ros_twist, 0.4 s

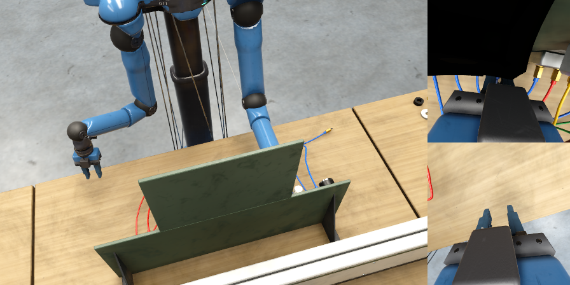R 297 -491 132, 26 -5 -97, -18 -98 0, 37. L 621 191 69, 36 0 -93, 0 -100 0, 15. Base. Camera 1207 -141 1473, -56 10 -82, 25 97 -6

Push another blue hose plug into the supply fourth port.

right_twist: {linear: {x: 0.000, y: 0.000, z: 0.000}, angular: {x: 0.00, y: 0.00, z: 0.00}}
right_gripper: {position: 0.037}
left_twist: {linear: {x: 0.006, y: 0.000, z: 0.000}, angular: {x: 0.00, y: 0.00, z: 0.00}}
left_gripper: {position: 0.001}
cmd_vel: {linear: {x: 0.000, y: 0.000}, angular: {z: 0.000}}
